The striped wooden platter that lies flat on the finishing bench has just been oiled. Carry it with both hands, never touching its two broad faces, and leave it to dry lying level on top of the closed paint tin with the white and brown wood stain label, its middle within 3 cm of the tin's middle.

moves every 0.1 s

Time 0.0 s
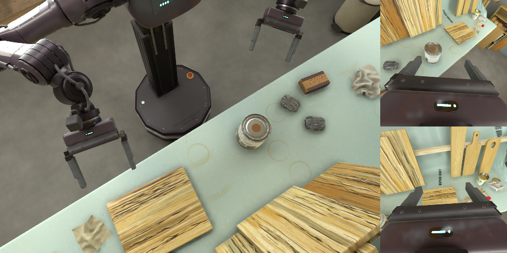C572 R451666272530550419407495463110e367660355 L560691369471556422404484524110e583689487

R500499502 L500499502
hold
Re501502498
R499499501e502506497
Re503508496
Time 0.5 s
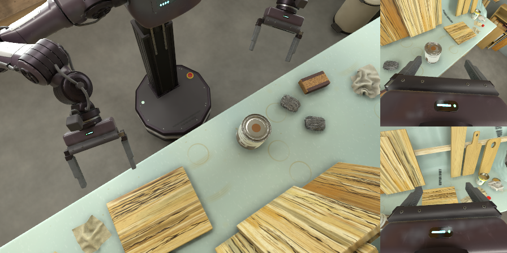C572 R451666272530550419407495463110e368661355 L560691369471556422404484524110e583689487

hold
Re504505496
hold
R500500501500500500460e504507496 L499501499500500500460
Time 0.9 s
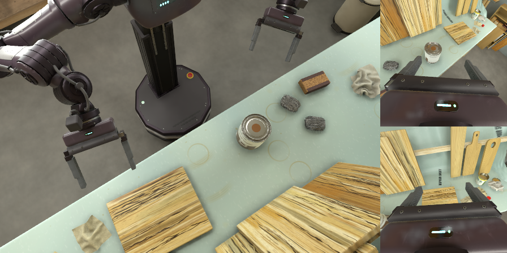C572 R451666272530550419407495463110e369664354 L560691369471556422404484524110e583689487

R498507497501499500460e502509500 L496504492500499500460
R496512492502499500460 L493506483501498500460
R492521487503499500500 L490510474502497501500
R491525483503498500460 L488513467502496501460e514502461
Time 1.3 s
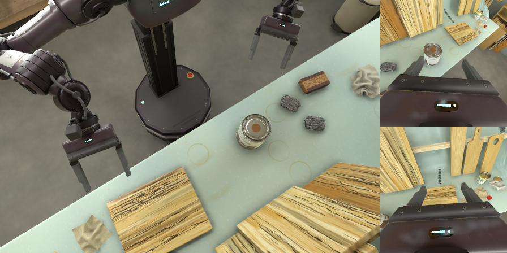C572 R449671269531552421408496462081e370669354 L558694362473557422404483521089e588685482

R490531480505498500460 L485515460503496501460e508519447
R489534479505498499460e502515505 L482516456503496501460e501524438
R488537479505497499460e503515504 L481518455504495501460e495523438
R488537480505497500460e502507501 L481518456504495501460e489520441
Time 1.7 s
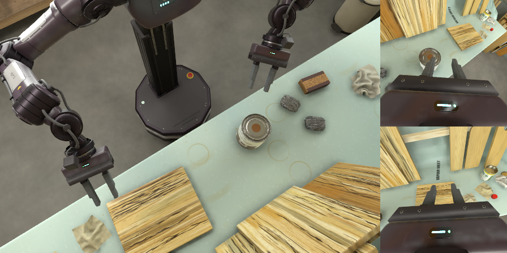C572 R445687259534558426409500458030e371676357 L551702342477561424403480513034e589693457

R489537480506497500470 L481518456504495501466
R489538481506497500500 L481520457504495501500
R490539481506497500500 L483521457504494501500
R490540481506497500500 L483521457504494502500
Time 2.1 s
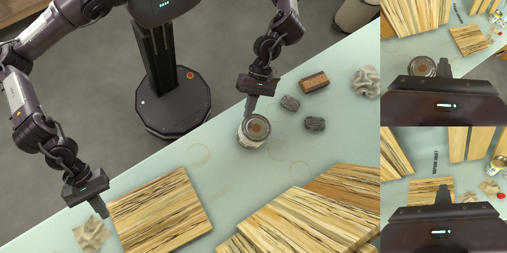C572 R440704249537565434411504454000e371673355 L543711322482565426402478504000e583699435

R490540480506497499500e507488484 L483523458504494502500
R488540481506497499500e513503483 L484525459504494501500
R488540482506497500500e520517482 L484527460504494501500
R491542484507496500500 L484529462505493502500
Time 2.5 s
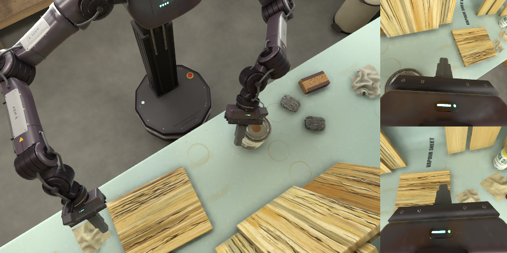C572 R435723239540571442413509451000e376674348 L536722303487570430403477494000e573700419

R493541485507496500500 L485533464505493502500
R493540486508496500500 L487535466505493502500
R494538488508496500500 L489538470504493502500
R495534490507497500500 L490538475504493502500
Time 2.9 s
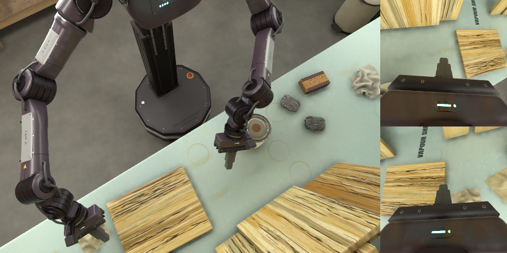C572 R431742232544577454417516446000e390681338 L530738287492576435405475482000e562698406

R496529494506497500500 L492534482504494501500
R498523498505498500500 L493528488503496501500
R500516501504499500500 L495521494501497501500
R498505502502499501500 L497513498501498501500
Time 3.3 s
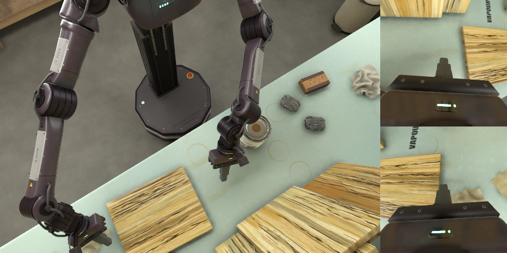C572 R430754229547580462419521445000e408676327 L527751280496579438407475474000e554696399

L500506500
hold
R499498506500501500500
hold
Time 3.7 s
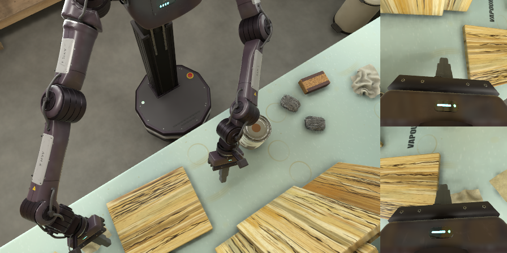C572 R429753228546580462419520445000e413673324 L527753280496579439407475473000e553695398

hold
hold
hold
L501498503
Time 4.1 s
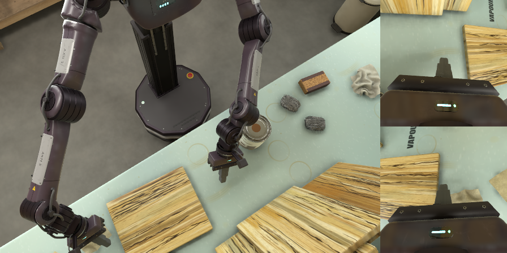C572 R429753228546580462419520445000e413673324 L527753280496579439407475473000e553696398

R501497506 L500498504
hold
hold
L501499502
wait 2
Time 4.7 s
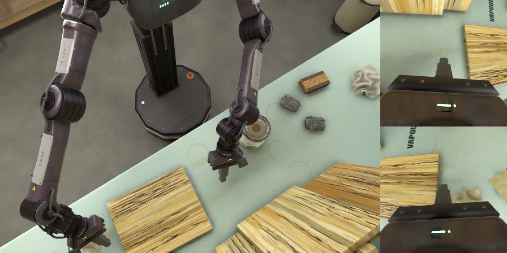C572 R429753228546580462419520445000e413673324 L527753280496579439407475473000e553696399

R503502508e494507504 L501502502
R503507510e486514509 L501509501499500500500
R502513510e491512508 L499516501
R504518509e509506501 L499519501
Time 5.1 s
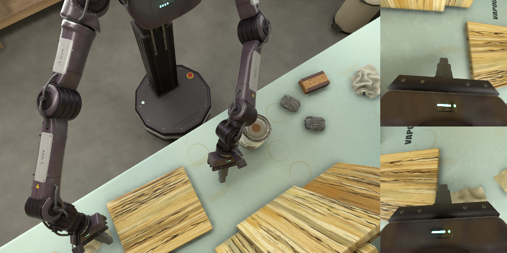C572 R430758230546581462419520445000e409677327 L527758280496579439407475474000e552697398

R508516508e513505499 L497517500
R511510508e502508504 L494512498
R512505511e491512509 L494505499
R512500512e487513511
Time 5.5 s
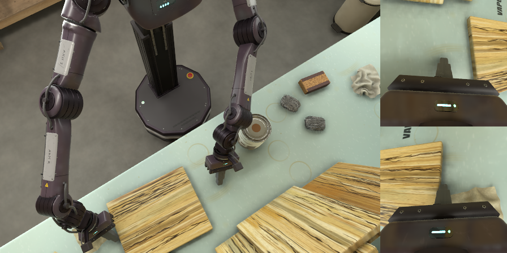C572 R434763231545581462419520445000e408681328 L525763278496579438407475474000e548696397

R515497513499500500500e487512511 L499498502
R522497515
R523497515 L501499502
R523497514
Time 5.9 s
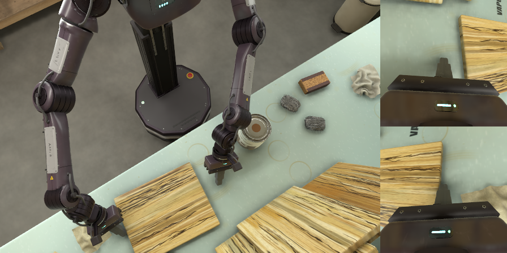C572 R441763236545581461419519445000e400686334 L525763278496579438407475473000e548696397

R522497512
R521497512 L499498502
R519497512
R518497511
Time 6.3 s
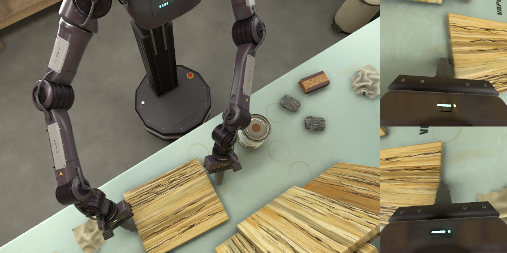C572 R449763240545581462418519445000e398688337 L524763278496579438407475474000e547696397

R515497509 L499498502
R511497507 L497498501
R508497506 L495498500
R510497507 L492498498
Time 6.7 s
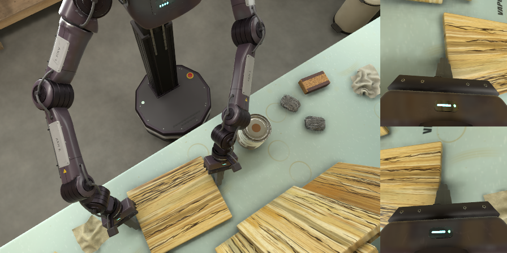C572 R451763241544581461418518446000e397689338 L524763278497579439407476472000e547696396

R511494507 L491495498
R512489506 L491489498
R512481506 L490480498
R511472507 L490469499
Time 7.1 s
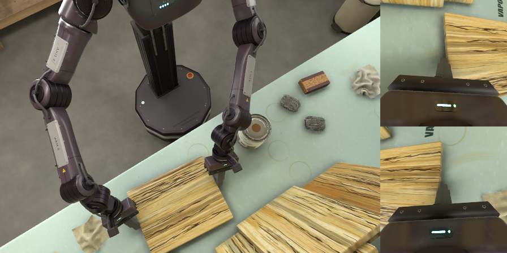C572 R452759241543581461417517446000e396688338 L525760278499580440407477471000e547695396

R512463510 L490460503e505498501
R515457512 L493453506497502503500
R521454516 L498451510
R527454520500497497500 L504451514498501503500
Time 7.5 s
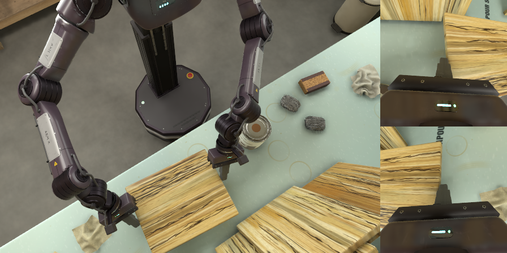C572 R455742244542581460417517446000e391683339 L528743282499580440407477471000e554695399

R533460525501496497500 L510457520
R538467529501495496500 L515464525498501503500
R542474533 L519472529497501503500
R544480536500496497500 L521478532497501503500e515511521
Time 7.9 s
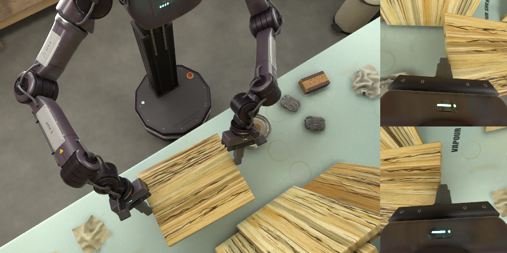C572 R468730255544581461419517444000e389680339 L540731294500580440408476469000e563698406

R545485537501495497500 L522484533498500502500e513511522
R544489536 L521488532498500502500e513508522
R541492533501496497500 L518491528e512506521
R536495530501496497500 L514493524498501503500
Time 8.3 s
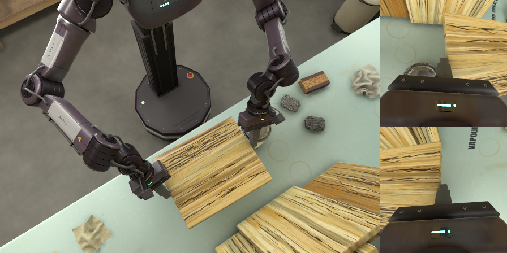C572 R482727267544582462420516442000e392683338 L553728308502580440409477466000e569702417

R530495525501496496500 L508494518
R524495520501496496500 L503495512498501502500
R518496515 L497495506
R513497510 L492495501
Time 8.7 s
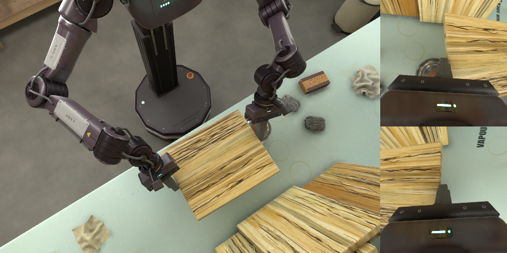C572 R487727271545581463421517441000e394684337 L558728313503580440409477465000e572703423

L490495499
hold
hold
R514495511 L494495502497502503500
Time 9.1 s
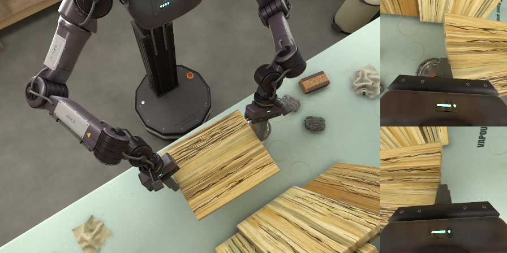C572 R487727271545581463421517441000e394685337 L558728313503580440409477465000e572703423

R520495516 L499495507
R527496523501497497500 L506495514
R533495528 L512495520
R539496533501496497500 L518496525498501503500
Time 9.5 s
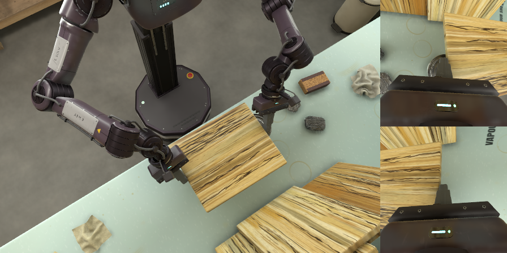C572 R494727277545581463421517441000e398687336 L564728320503580440409477465000e576703430

R543496537 L522495529
R546496539 L524496531e518493534
R547495540501496496500 L525496532497501502500e518490537
R545496540 L524497531e512492535
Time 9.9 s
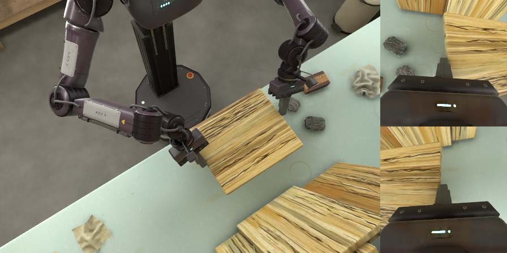C572 R511727292546581464422517439000e408691334 L580728336505580440410477463000e584700445

R542497538 L521498528e507495531
R536499532502496497500 L516500522498502503500
R529502526 L509503516498501503500
R521506519 L502506508
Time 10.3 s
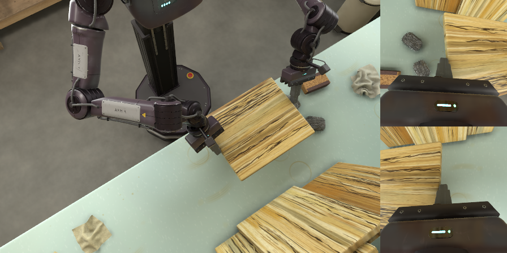C572 R522729301546582465423517438000e418695333 L590729346505580440411476462000e586698458

R514508513 L495508501
R509508510 L490508498
R507507509 L489507496
R507504508 L489504496
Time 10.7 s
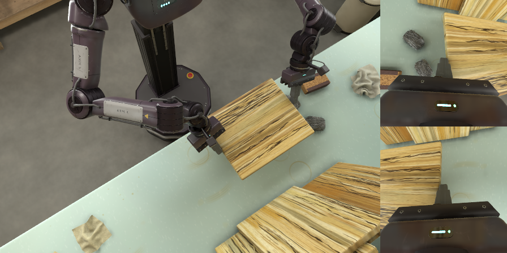C572 R523734302546581465423517438000e418697335 L592734347505579439411476462000e586698462

hold
hold
R506501507 L490503497
R501500504 L495502501
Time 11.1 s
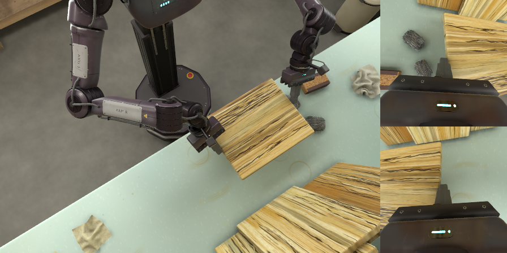C572 R523734302547581465424518438000e418697335 L592734347504579439411476462000e586698462

R493498499 L503500505
R484491492 L513493512
R477481487500499499540 L521481516499501500540
R479469489500500499540 L518469514500500500540
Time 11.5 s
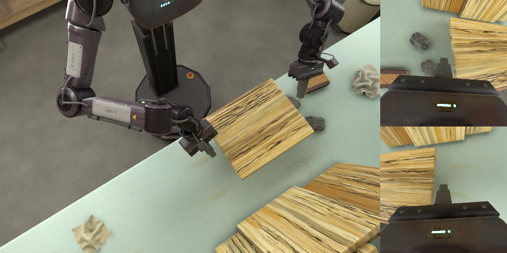C572 R517728299549580467425520437000e412694335 L598729352502578438410474464000e587695466

R485461492500500500540e497476486 L513461510500500500540e515476498
R491462494500500500540e499469483 L508462506500500500540e517469500
R494468496500500500540e498469485 L505469504500500500540e515471500
R496477499500500500540e500477489 L502477503500500500540e510480498
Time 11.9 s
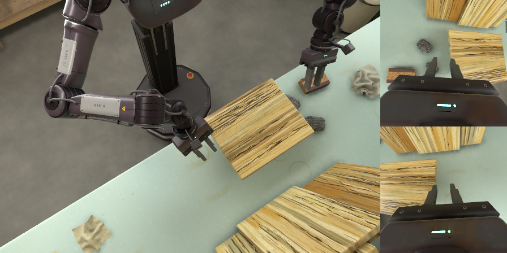C572 R513713296549580466425520437039e410683329 L602714354503578438410474464039e594683467

R496484500500500500540e502486493 L501484503500500500540e505488497
R498491500500500500540e503493497 L500491502500500500540e503494497
R499497501500500500540 L499496501500500500540
R499500501500500500535 L499499501500500500535
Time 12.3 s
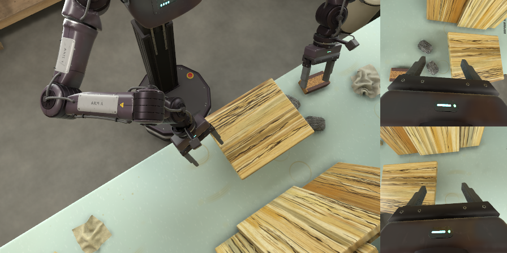C572 R513710296549580466425520437097e409679327 L602711354502579438411474464097e595679467

hold
hold
hold
R498498501 L498499500
L497499500
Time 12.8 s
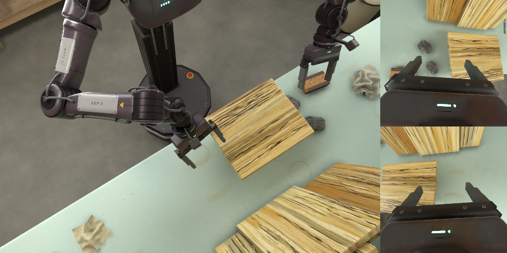C572 R513710296549580466425520437110e409679327 L602711354502579438411474464110e595679467

hold
R499499501
hold
hold
